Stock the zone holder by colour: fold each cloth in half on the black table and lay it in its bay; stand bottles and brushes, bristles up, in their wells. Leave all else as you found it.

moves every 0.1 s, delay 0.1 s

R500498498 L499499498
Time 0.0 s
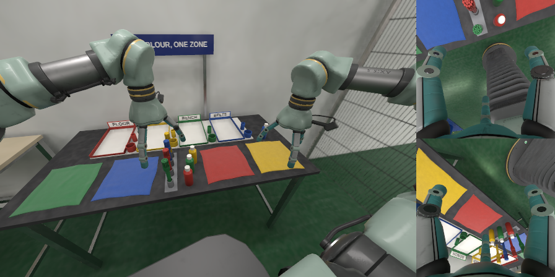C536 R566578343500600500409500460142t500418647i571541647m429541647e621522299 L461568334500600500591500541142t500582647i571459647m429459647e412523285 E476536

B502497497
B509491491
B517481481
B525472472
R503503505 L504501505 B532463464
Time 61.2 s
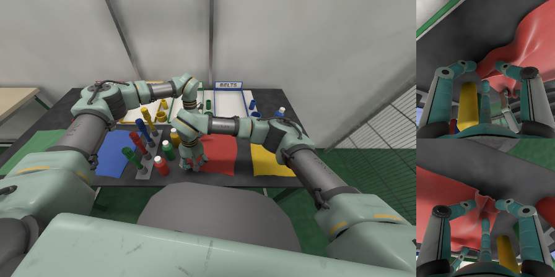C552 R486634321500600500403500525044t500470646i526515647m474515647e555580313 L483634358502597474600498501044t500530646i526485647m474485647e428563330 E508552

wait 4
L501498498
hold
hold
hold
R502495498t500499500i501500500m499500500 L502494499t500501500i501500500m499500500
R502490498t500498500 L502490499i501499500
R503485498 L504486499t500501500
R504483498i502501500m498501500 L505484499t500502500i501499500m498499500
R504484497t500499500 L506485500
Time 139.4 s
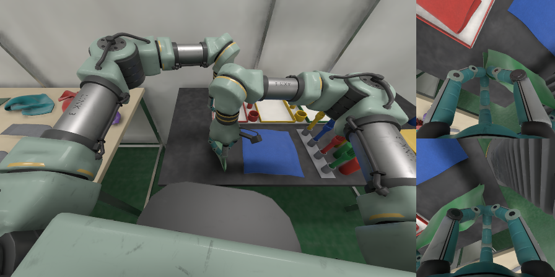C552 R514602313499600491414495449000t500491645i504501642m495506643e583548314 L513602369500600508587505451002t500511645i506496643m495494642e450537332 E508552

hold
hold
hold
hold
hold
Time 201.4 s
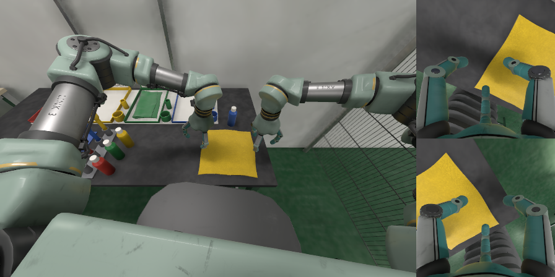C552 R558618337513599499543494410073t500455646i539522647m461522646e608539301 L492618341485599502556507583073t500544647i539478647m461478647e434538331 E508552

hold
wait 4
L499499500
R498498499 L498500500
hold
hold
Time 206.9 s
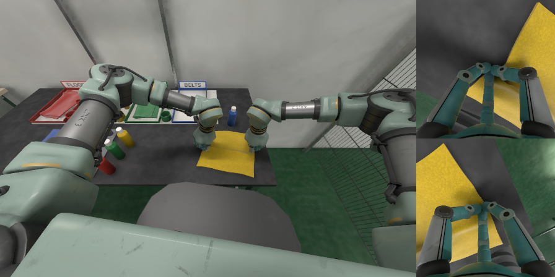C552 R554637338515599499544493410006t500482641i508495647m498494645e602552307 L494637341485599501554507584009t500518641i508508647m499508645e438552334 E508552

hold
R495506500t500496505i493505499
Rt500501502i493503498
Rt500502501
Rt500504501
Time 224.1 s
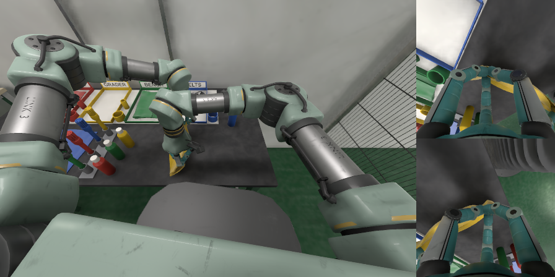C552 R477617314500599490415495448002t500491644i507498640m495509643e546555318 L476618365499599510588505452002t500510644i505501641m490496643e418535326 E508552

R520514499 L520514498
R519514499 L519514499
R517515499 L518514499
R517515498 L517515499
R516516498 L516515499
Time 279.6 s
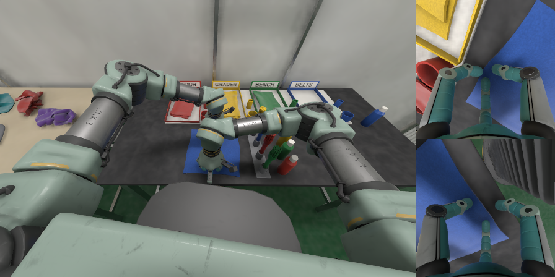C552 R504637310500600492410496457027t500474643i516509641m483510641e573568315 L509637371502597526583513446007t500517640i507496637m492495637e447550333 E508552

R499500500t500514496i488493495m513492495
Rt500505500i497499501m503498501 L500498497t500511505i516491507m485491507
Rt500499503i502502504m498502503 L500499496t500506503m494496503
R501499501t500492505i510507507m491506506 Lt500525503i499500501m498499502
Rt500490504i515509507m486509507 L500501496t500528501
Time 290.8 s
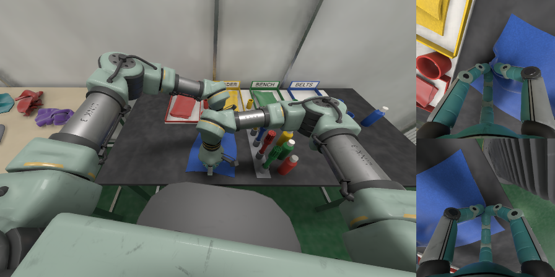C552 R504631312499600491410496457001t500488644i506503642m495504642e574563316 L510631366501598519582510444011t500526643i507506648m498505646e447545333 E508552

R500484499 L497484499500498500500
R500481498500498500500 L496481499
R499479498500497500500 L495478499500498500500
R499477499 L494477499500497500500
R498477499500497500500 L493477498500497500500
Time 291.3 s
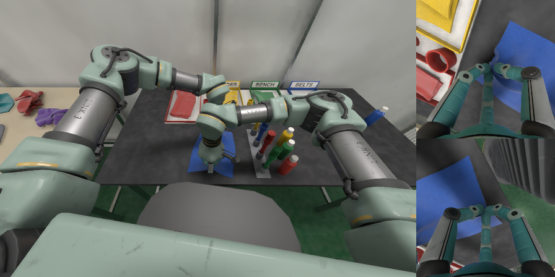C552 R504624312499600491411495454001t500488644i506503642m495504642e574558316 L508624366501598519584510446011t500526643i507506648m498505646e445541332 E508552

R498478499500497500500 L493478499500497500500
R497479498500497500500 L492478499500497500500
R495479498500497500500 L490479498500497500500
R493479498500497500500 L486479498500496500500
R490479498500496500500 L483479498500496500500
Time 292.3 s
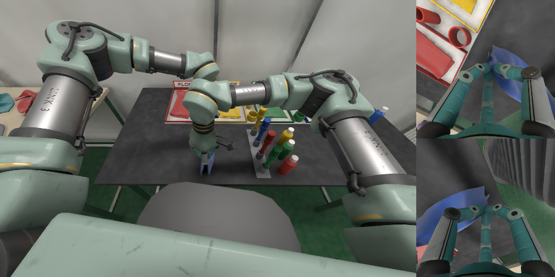C552 R497608312500600491416496446001t500488644i506503642m495504642e567547317 L496608366500598519589509455011t500526643i507506648m498505646e434529329 E508552

R487484498 L480484498
R489486499500497500500 L483486498500497501500
R491489498 L486489498
R494492498 L492492498500498501500
hold
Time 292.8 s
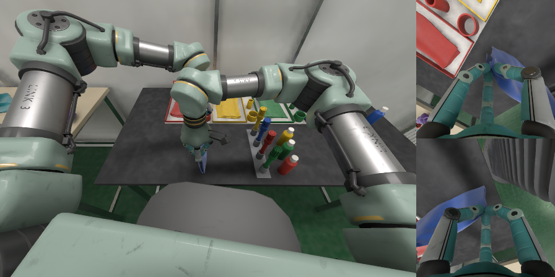C552 R493603311501600491418496443001t500488644i506503642m495504642e562543318 L489603365498598519590510458011t500526643i507506648m498505646e428526327 E508552

hold
hold
R501499499
hold
hold
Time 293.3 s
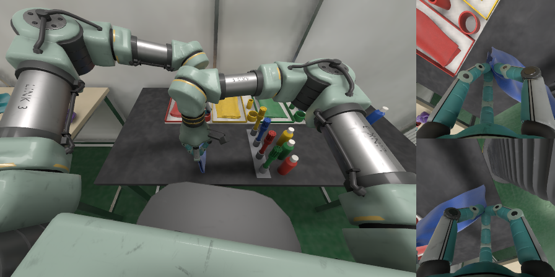C552 R492602311501600491418495443001t500488644i506503642m495504642e562543318 L489603365498598519590510458011t500526643i507506648m498505646e428526327 E508552

hold
hold
hold
R501499499
hold
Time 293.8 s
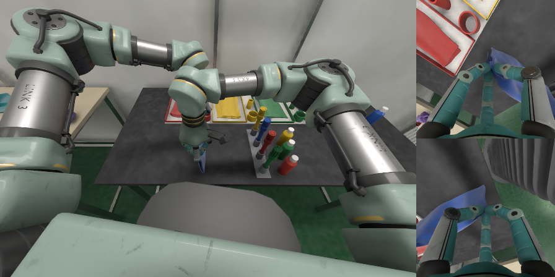C552 R492603311501600491418495443001t500488644i506503642m495504642e562543318 L489603365498598519590510458011t500526643i507506648m498505646e428526327 E508552

hold
hold
hold
hold
hold
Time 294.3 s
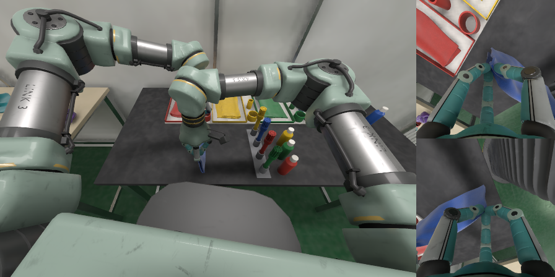C552 R492603311501600491418495443001t500488644i506503642m495504642e562543318 L489603365498598519590510458011t500526643i507506648m498505646e428526327 E508552

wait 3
R501502499 L501502498
R500506499 L500505498
R499510498 L499509498
R498511498 L498511499
R497512498 L497512499
R496512499 L496512499
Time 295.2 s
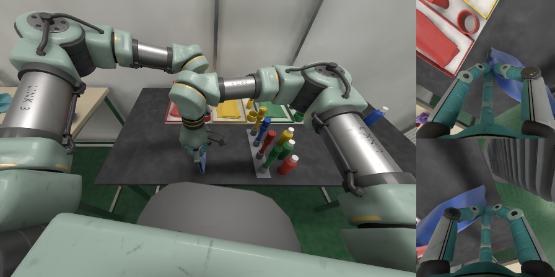C552 R492606311501600491418496443001t500488644i506503642m495504642e561545318 L489606365498598519590510458011t500526643i507506648m498505646e427528327 E508552

R495511499 L495510498
R493509499 L493509498
R490507499501500500500 L489507498
R486507498 L486507499
R483507498 L483506499
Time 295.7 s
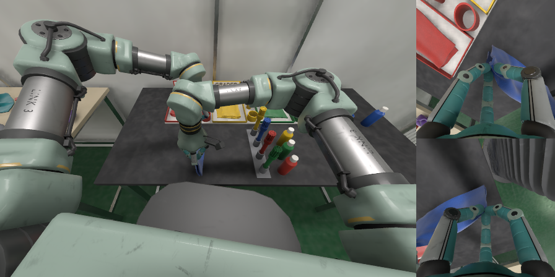C552 R489610312501600491418496443001t500488644i506503642m495504642e557548318 L485610365498598519590510458011t500526643i507506648m498505646e424530327 E508552

R482507498 L482507499
R481507499 L481507498
R481507499 L481508498
R481508499 L481508498
R482510499 L481509499
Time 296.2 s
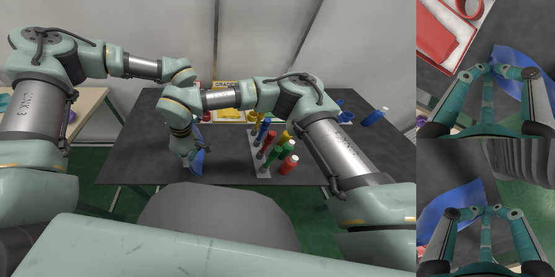C552 R481614311501600491418496443001t500488644i506503642m495504642e550550318 L478614365498598519590510458011t500526643i507506648m498505646e418532326 E508552

R481511498 L481511499
R481513498 L481512499
R480513498 L481513498
R481514499 L480514498
R482514499 L482514498
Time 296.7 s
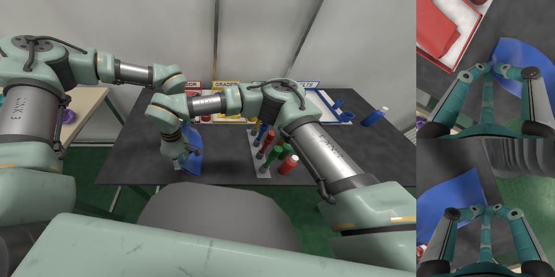C552 R473619311501600491418496443001t500488644i506503642m495504642e542554317 L470619365498598519590510458011t500526643i507506648m498505646e412536324 E508552

R483514498 L482514499
R484514498 L484514499
R485514499 L484514499500500500500
R485515499 L486515498
R486516499 L486515498
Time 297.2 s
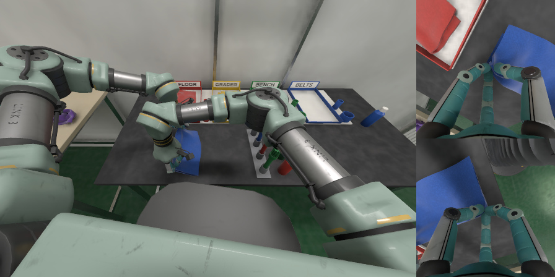C552 R466625311501600491418496443001t500488644i506503642m495504642e535559315 L463625365498598519590510458011t500526643i507506648m498505646e407540322 E508552

R486516498 L486516498
R487516498 L487516499
R488515498 L488515499
R490514499 L489514499
R492512499 L492511498
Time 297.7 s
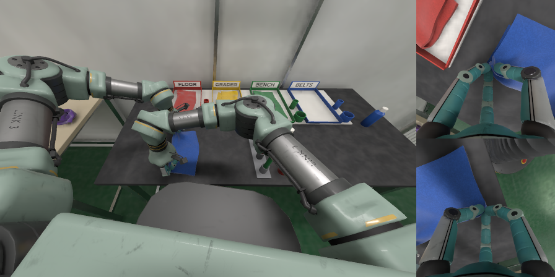C552 R461632311501600491418496443001t500488644i506503642m495504642e529563313 L458632365498598519590510458011t500526643i507506648m498505646e404544321 E508552

R494509499 L494508499
L497505499
L498502499
hold
hold
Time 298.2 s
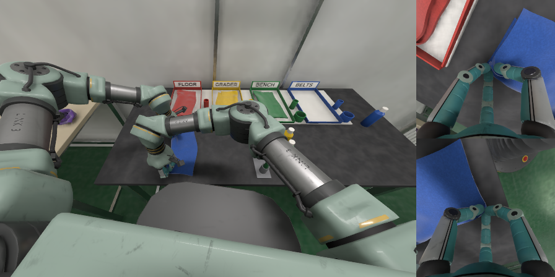C552 R459635311501600492418496443001t500488644i506503642m495504642e527565312 L455635365498598519590510458011t500526643i507506648m498505646e403545320 E508552

hold
R500499498
R499499498t500515492i484491489m516490489 Lt500492497i467508476m527509479
R498498498t500513493i487492491m513492491 L501498499t500493498i469508478m525508481
R498498498t500512494i488493493m512493493 Lt500494498i471509479m523509482
R498497498t500508496i493496496m507495496 L501497500t500493499i478505485m515505488
R498497498t500499500i503502501m497501501 L501497500t500494502i496495495m497494498
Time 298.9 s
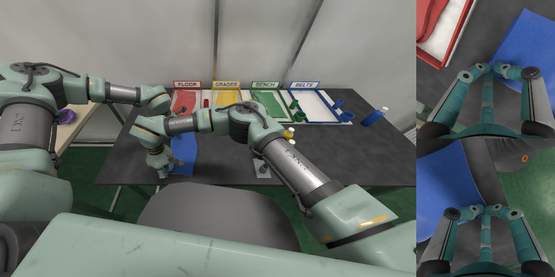C552 R458635311501600492418496443001t500488645i506503643m495504643e526565312 L455635365498598519590510458012t500526643i508506648m498505646e403545320 E508552

R499496498t500493501i511506503m489506503 L501496500t500495503i510486499m485487501
R499496497i511506504m488506504 L501496500t500495502i512486499m484487501
R500495497t500491501i512507503m487507503 L501495500t500499501i515486500m484486501
R501493497t500495501i506504502m493503502 L501493500t500499501i507493501m493493501
R501491498t500495500i505503500m495503500 L501490500t500504501i505496501m495496501
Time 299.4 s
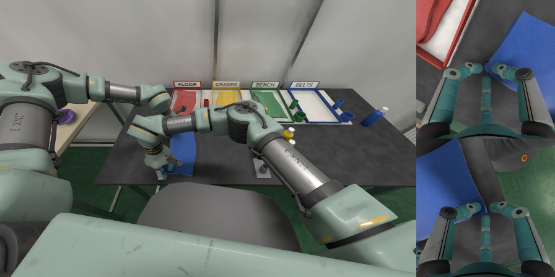C552 R457634310501600492418496443026t500479646i518510646m482511647e526564312 L455634365498598519590510458027t500521647i519490646m481490646e403545320 E508552

R501488498t500496500i504502500m497502500 L500488500t500505500i503498500m497498500
R501487498t500496500i504502500m496502500 L500486500t500505499i503498500m497498500
R501486497t500496500i504502500m496502500 L500486500i502499500m498499500
R501488498t500496500i504502500m496502500 L501487500t500504500i503498500m497498500
R501489498 L501489499
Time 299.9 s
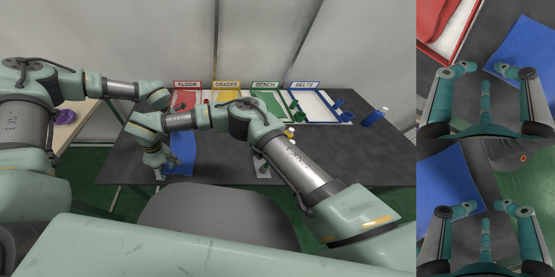C552 R457630310501600492418496443039t500473646i523513647m476513647e526561312 L455630366498598519590510458037t500527646i523487646m477487647e403542320 E508552

L501492499
hold
hold
hold
R500501499500501500500i499500500m501499500 L500501500498501499500
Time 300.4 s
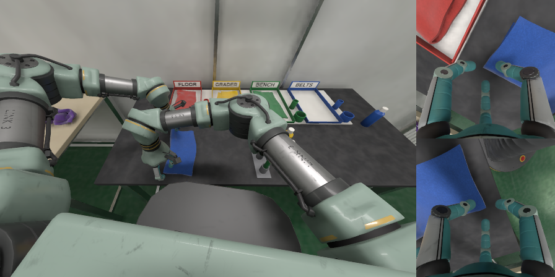C552 R457628310501600492418496443043t500470646i526515647m474515647e526560313 L455628366498598519590510458043t500529647i525485646m475485647e402541319 E508552

R500504500501503500500t500504499i494497498m506497498 L499504501497503498500
R499507500501504499500t500502500i498499500m502499500 L498507502495504497500
R498509501502504499500t500505499i494496498m507496498e495514496 L498509502495505496500
R498510501502504499500t500501501i501500501m499500501e494522495 L499509502494505496500
R498510500502504499500t500504499i494497498m506497498e496528494 L499510501495504497500
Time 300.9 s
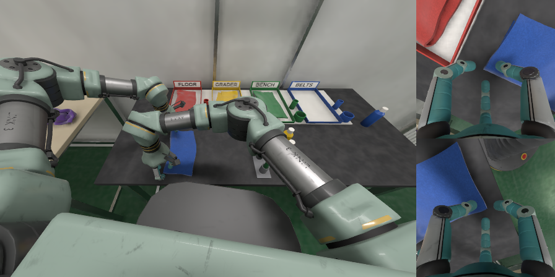C552 R456631310502600493416498446033t500475646i521512645m480512646e525564312 L455631367503599513588503453043t500529647i525485646m475485647e402544319 E508552

R500510500501503499500t500499501i502501501m498502501e497524495 L500510500496503498500
R501509499e498521495 L501510499
R501509499m496502501e498514496 L501509499
R501509498 L501509499
R501508499 L500508499
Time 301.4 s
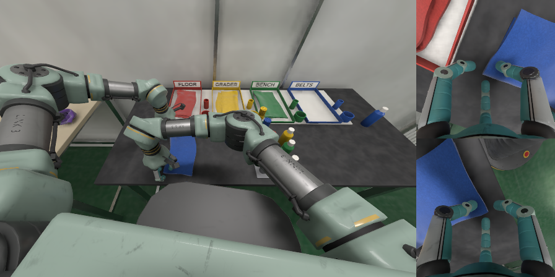C552 R456635311502600493414499449036t500474647i522513646m477513646e525571310 L455635367505599509587500451043t500529647i525485646m475485647e403547320 E508552

R501507499t500501500i499500500m501500500 L500506498t500499500
Rt500505498i495497498m505497498 L501504498t500495498i495503498m505503498
R502504500t500503500i498499500m502499500 L502502498t500497500i497502500m503502500
R502503500t500504499i496498498m504497498 L502502498t500497499i496502499m504503499
R502503500t500509497i489494495m510494495 L502501498t500491497i490506496m510506496
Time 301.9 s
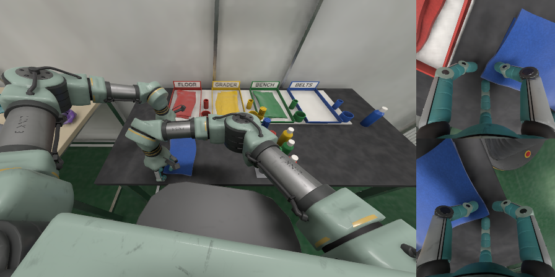C552 R456637311503600494414499449030t500477646i520511646m480512646e524572310 L455637367506599509587500451035t500526646i522487646m478487646e403548321 E508552

R502503500t500499501i500500501m500500501 L502502498t500499501i500500501m500500501
R502502500t500504499i496497499m505497499 L502501498t500496499i495503498m505503498
R502502500t500511496i489493495m512493495 L502501498t500489496i488507494m513507494
R503502500t500519491i478487486m522487486 L503501497t500481492i477513486m523513486
R503502500t500518492 L503501497i481511489
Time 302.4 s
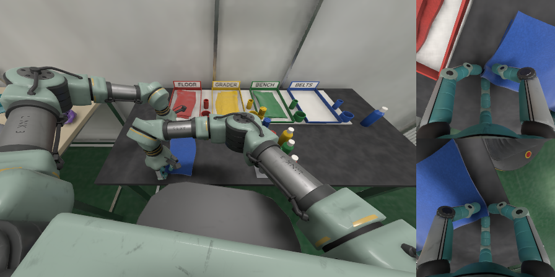C552 R457637312503600494414499449005t500486642i508503640m492504641e525572310 L456637367506599509587500451012t500516642i509495640m488493642e403548321 E508552

R503501500t500513494i486493491m515492491 L503500497t500487494m518511489
R503500500t500512495i486494492 L504499497t500489495i488506494
R503500500 L504499497
R504500500t500512494i485494491m516492490 L505499496t500489495i487507493m517510489
R504501500t500512494i484493490 Lt500488495
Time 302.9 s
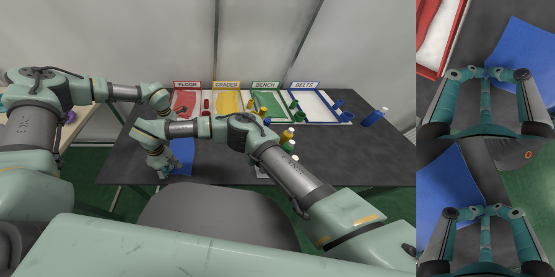C552 R458637312503600494414499449002t500489642i507502641m492504641e527573311 L457637366505599509587500451006t500513642i507496640m490494642e404548321 E508552

R504501501t500512494m516491489 L505500496t500488494
R504501501m517490489 L505500496t500488494i486508492m518511488
R505501501t500512494 L505500496t500488494
R505501501 L505501496
R506501501i483491489 L505501496t500487493i485509491m519512487
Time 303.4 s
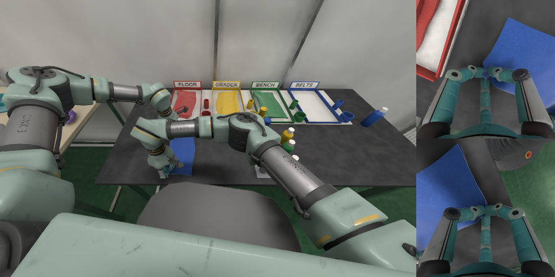C552 R459637312502600494414499448002t500491642i507503641m492505642e528573311 L458637366505599510587500451005t500512643i507496640m490493643e405548321 E508552

R506501502t500512493m518489488 L505501496
hold
L504501497
hold
hold
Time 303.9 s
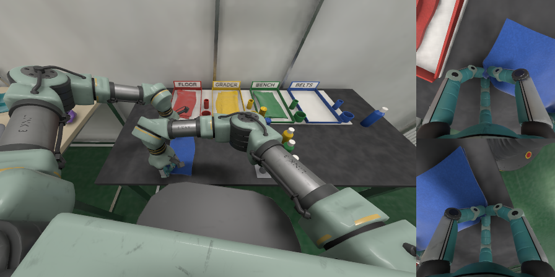C552 R460637313502600494414498448001t500491642i507503642m492505642e529573311 L459637365505599510587500451005t500512643i507496641m490493643e405548322 E508552

R504499500 L502498498
R504497500 L503496498
R504493500 L503492498
R504490500t500512493i483491488m519489487 L503490498t500486493
R503488500 L503487498i484509490m520512487
R502488499 L502487498
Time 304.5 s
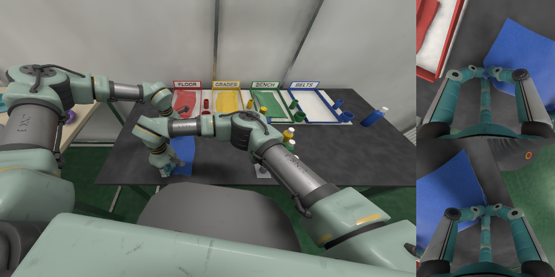C552 R460635313502600494414499449001t500491643i506503642m492505643e529571312 L459635365505599509587500451005t500512644i507496641m490494643e405546321 E508552

R502489498t500513493m519489487 L502488498t500485492m520512486
R502490498 L502490499i483510488m521512485
Ri482491488 Lt500484491
L501496499
Rt500514492i482490487
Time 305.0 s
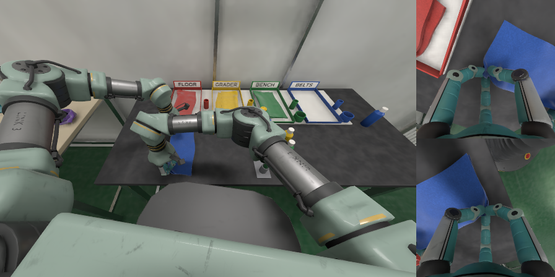C552 R461632313502600494414499449001t500491643i506503642m492505643e530569312 L460632365505599509587500451005t500512644i507496642m490494644e405545321 E508552

Rm520489486
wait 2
R503494499 L503494499
R505489499501500501500 L505489499501500500500
R507483499 L508483499
R509479499 L509479498502500500500
